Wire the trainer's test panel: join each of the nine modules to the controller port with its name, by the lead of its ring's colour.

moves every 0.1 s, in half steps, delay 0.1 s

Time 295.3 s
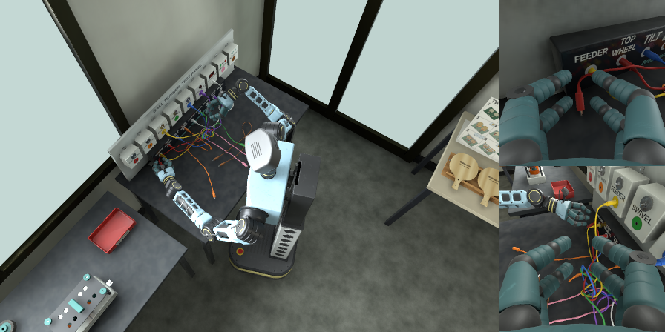C563 R458868513428542445439500579022t519481631i519519631m481519631r481481631e554882508 L389916466456531585589500546022t519519631i519481631m481481631r481519631e467887367

L491530513
L495524510
L498516506
L500508502
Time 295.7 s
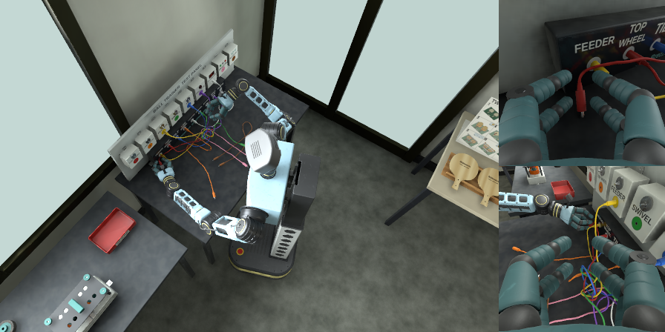C563 R458868513428542445439500579022t519481631i519519631m481519631r481481631e554882508 L387922469456530585589500546022t519519631i519481631m481481631r481519631e466884373

hold
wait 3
L502498498
Lm500508500r500492500
Lm500522491r500478491
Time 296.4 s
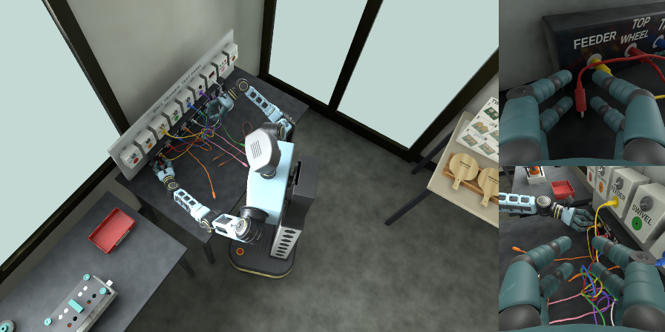C563 R458868513428542445439500579022t519481631i519519631m481519631r481481631e554882508 L387923470456531584589500546022t519519631i519481631m481481631r481519631e466883375

Lm500522490r500478490
Lm500521489r500479489
Lm500521489r500479489
hold
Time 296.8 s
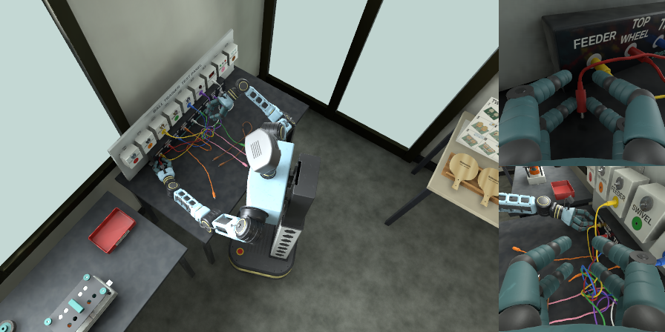C563 R458868513428542445439500579022t519481631i519519631m481519631r481481631e554882508 L387923470456531584589500546022t519519631i519481631m481488629r481511630e466883375

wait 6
L502496496
hold
hold
L502498496
L502498496
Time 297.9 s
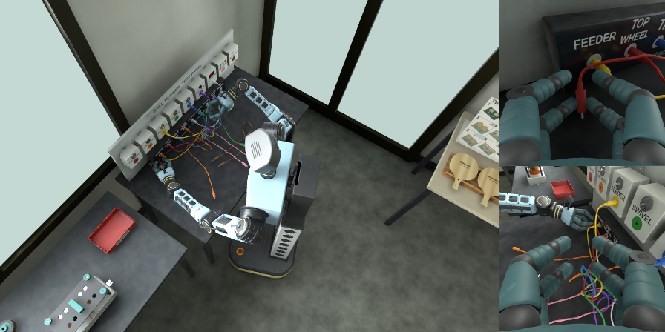C563 R458868513428542445439500579022t519481631i519519631m481519631r481481631e554882508 L387923470456531584589500546022t519519631i519481631m481488629r481511630e466883374

hold
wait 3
L511482487
L524468474500502500500
L545454457500506500500
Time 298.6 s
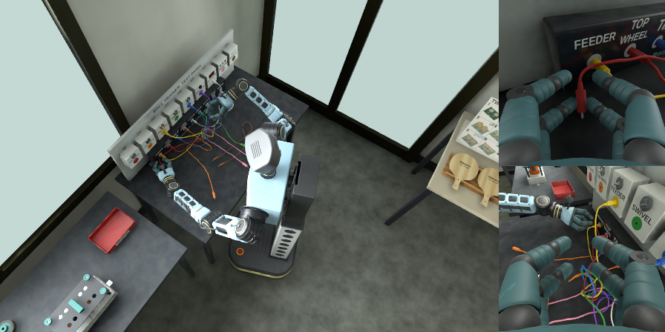C563 R458868513428542445439500579022t519481631i519519631m481519631r481481631e554882508 L387922469456531584589500546022t519519631i519481631m481488629r481511630e466884374

L564448446500512500500
L580450437502520500500e527540392
L591458432502526500500e528532390
L597468430502530500500e525522391
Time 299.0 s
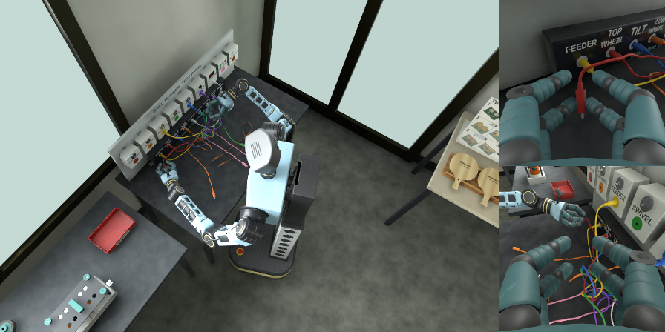C563 R458868513428542445439500579022t519481631i519519631m481519631r481481631e554882508 L396915461461531587591500541022t519519631i519481631m481488629r481511630e469891359

L601478429500534500500
L603488431500536500500
L605496431500538500500
L605504433502538500500
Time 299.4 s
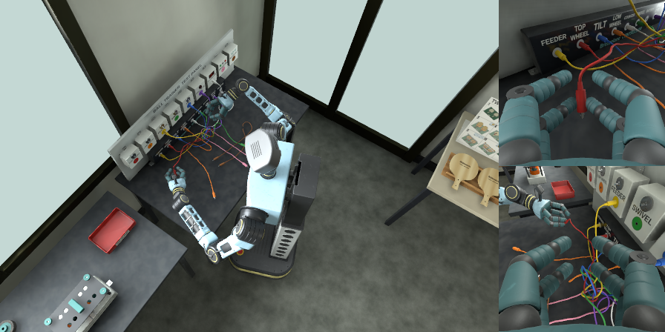C563 R458868513428542445439500579022t519481631i519519631m481519631r481481631e554882508 L411912450476531592597500526022t519519631i519481631m481488629r481511630e473894343

L603512431502538500500
L599518429502538500500
L593524426502536500500
L582528419502532500500
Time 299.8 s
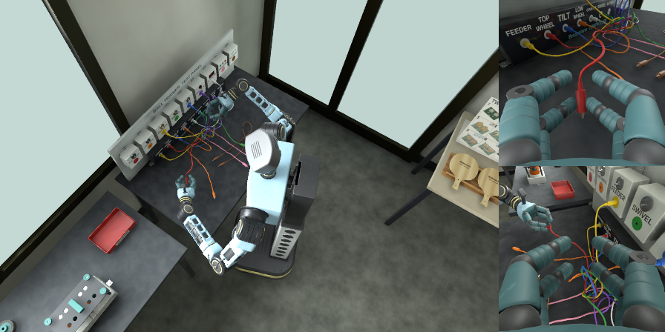C563 R458868513428542445439500579022t519481631i519519631m481519631r481481631e554882508 L427914440493531595600500507022t519519631i519481631m481488629r481511630e479894330

L564532414502526500500
L542532415502518500500
L521530423502512500500
L510520447
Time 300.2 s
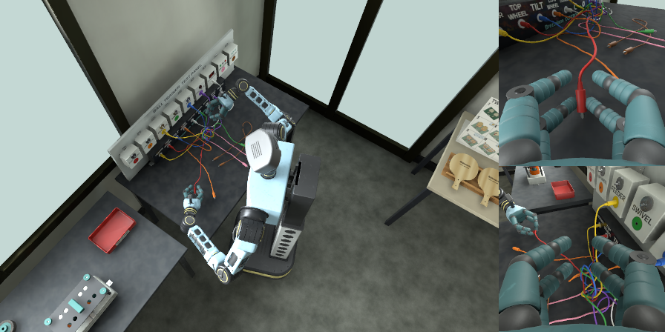C563 R458868513428542445439500579022t519481631i519519631m481519631r481481631e554882508 L437919428505531595600500494022t519519631i519481631m481488629r481511630e485893321

hold
hold
hold
hold
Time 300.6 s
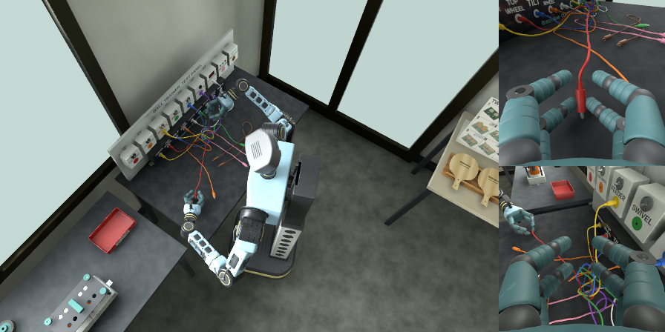C563 R457868513428542445439500579022t519481631i519519631m481519631r481481631e554882508 L437921423507530595600500492022t519519631i519481631m481488629r481511630e487892318

hold
hold
L500500498
L500502498
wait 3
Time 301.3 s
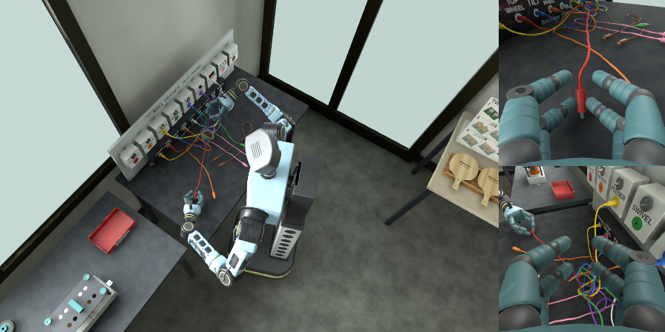C563 R458868513428542445439500579022t519481631i519519631m481519631r481481631e554882508 L437921423507530595600500492022t519519631i519481631m481488629r481511630e487892318

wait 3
L500508494
L501516492
L501520490
L501518490
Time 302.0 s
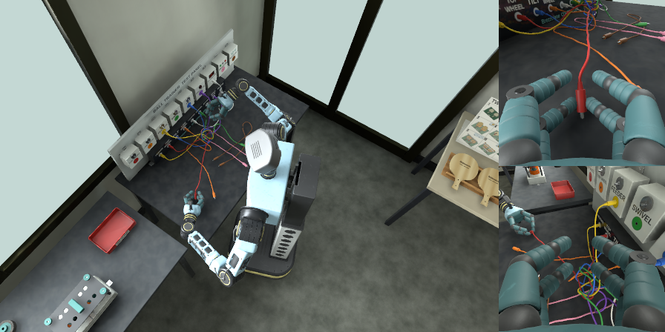C563 R458868513428542445439500579022t519481631i519519631m481519631r481481631e554882508 L437922422507530595600500492022t519519631i519481631m481488629r481511630e487892318

L501512492
L500508494
hold
hold
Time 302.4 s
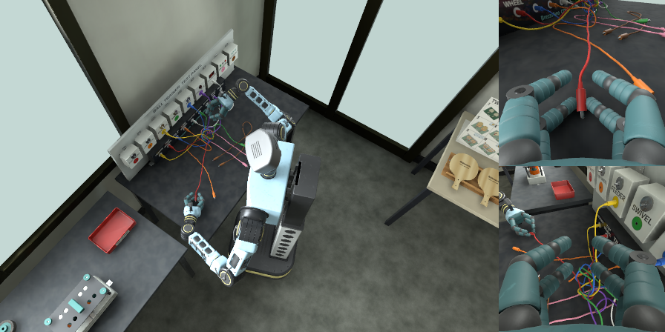C563 R458868513428542445439500579022t519481631i519519631m481519631r481481631e554882508 L437925421507530595600500492022t519519631i519481631m481488629r481511630e488892318

hold
Lm500520490r500480490
Lm500510496r500490496
Lm500499500r500501500
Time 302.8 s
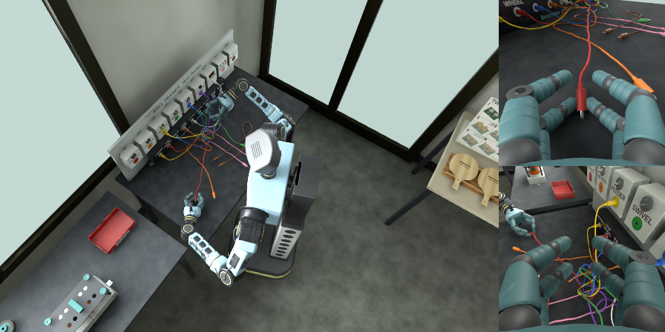C563 R458868513428542445439500579022t519481631i519519631m481519631r481481631e554882508 L437925421507530595600500492022t519519631i519481631m481488629r481511630e488892318

Lt500503500i500497500m500498500r500502500
Lt500502500i500498500m500498500r500502500
Lt500501500
hold
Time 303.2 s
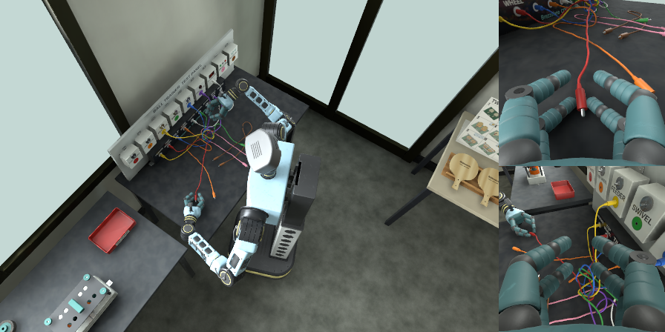C563 R457868513428542445439500579022t519481631i519519631m481519631r481481631e554882508 L437925421507530595600500492026t519521631i519479631m481486630r481514630e488892318

L501490492
L501478482
L500458468
L499440454m500496500r500505500
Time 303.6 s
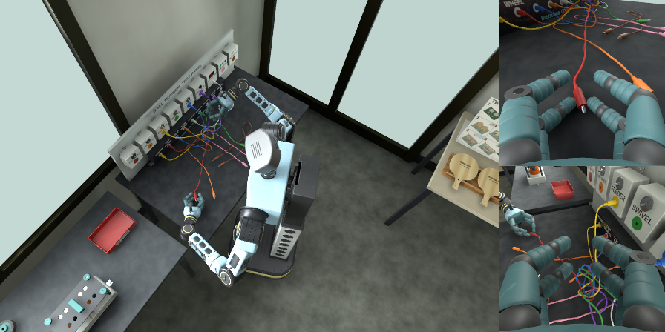C563 R458868513428542445439500579022t519481631i519519631m481519631r481481631e554882508 L437924421507530595600500492026t519521631i519479631m481485630r481514630e488892317

L499440456m500495501r500506500
L500458470t500501500m500495501r500506501
Lm500496501
L500492494
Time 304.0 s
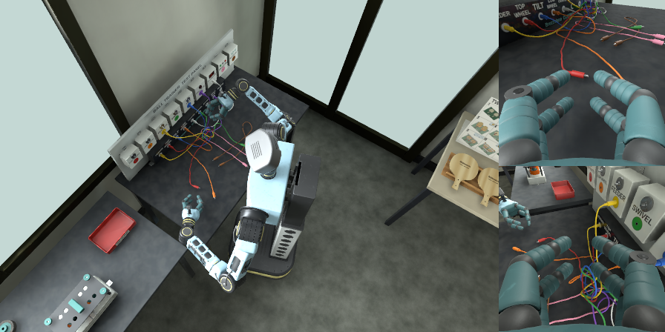C563 R458868513428542445439500579022t519481631i519519631m481519631r481481631e554882508 L437916414507531595600500493026t519521631i519479631m481481630r481519630e489888311

hold
Lr500501500
hold
hold
L503498508494494500500t500502500i500497500m500497500r500503500
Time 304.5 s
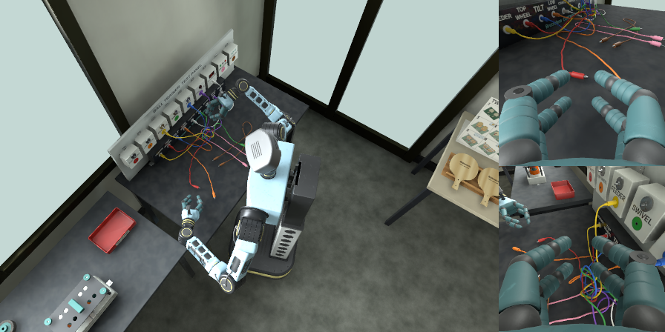C563 R458868513428542445439500579022t519481631i519519631m481519631r481481631e554882508 L437915414507530595600500492027t519522631i519479631m481479631r481521631e489888311

L505498518488488501500
L508496529478480501500r500502500
L510494533470476500500
L510492535466472500500
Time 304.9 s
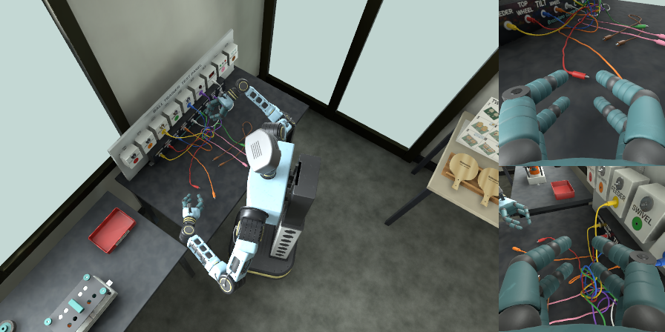C563 R457868513428542445439500579022t519481631i519519631m481519631r481481631e554882508 L437915416503536593600500497031t519524631i519476631m481477631r481524631e488887310

L508492535466470500500
L508492535476464498500
L506492534488458499500e522530530
L506494530506458502500e548534527
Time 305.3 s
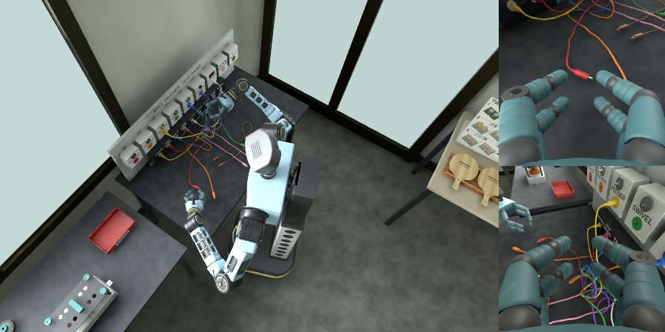C563 R457868513428542445439500579022t519481631i519519631m481519631r481481631e554882508 L438915422490552585599500512032t519524631i519476631m481476631r481524631e485886310

L508494527522460507500e568536525
L509496521531464510500
L511498521533468512500
L512498523529472512500
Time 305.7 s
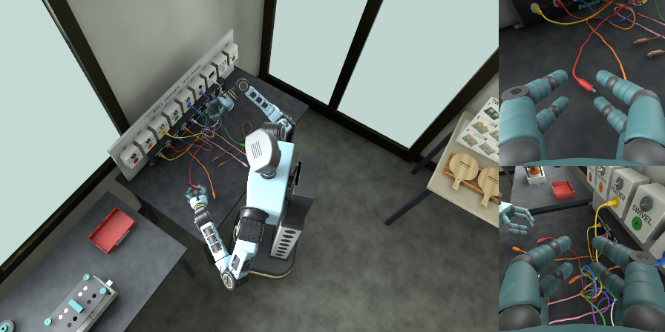C563 R458868513428542445439500579022t519481631i519519631m481519631r481481631e554882508 L438914426471546584594500533032t519524631i519476631m481476631r481524631e493891314

L512498527523478510500
L510498523514484507500
hold
hold
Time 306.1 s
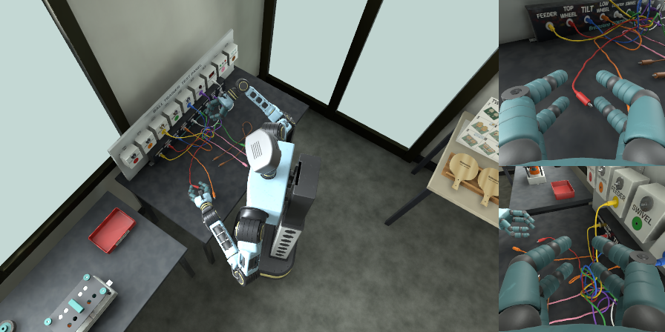C563 R458868513428542445439500579022t519481631i519519631m481519631r481481631e554882508 L440914430458532585589500545032t519524631i519476631m481476631r481524631e505896320

hold
hold
hold
L497514508502498500500t500498499i500504499m500503499r500496499
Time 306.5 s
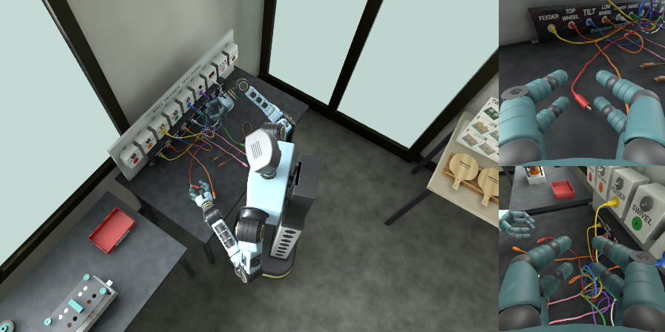C563 R458868513428542445439500579022t519481631i519519631m481519631r481481631e554882508 L440914431456531584589500546032t519524631i519476631m481476631r481524631e508897322

L495528518502496500500t500492498i500512497m500512497r500487497
L490540525502494500500t500497500i500505499m500505499r500494499
L490544527500492500500t500492498i500513496m500513496r500487496
L490544525t500504502i500494502m500494502r500507502
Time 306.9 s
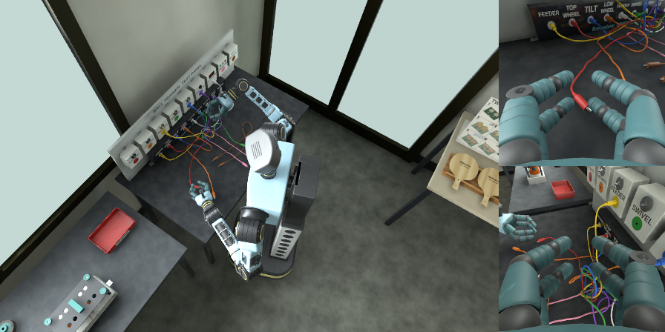C563 R458868513428542445439500579022t519481631i519519631m481519631r481481631e554882508 L439918434454531583588500548020t519519630i519483629m481483629r481516629e508898325

L491538519t500504501r500508502
L493532516500498500500
L493526510
L496518506
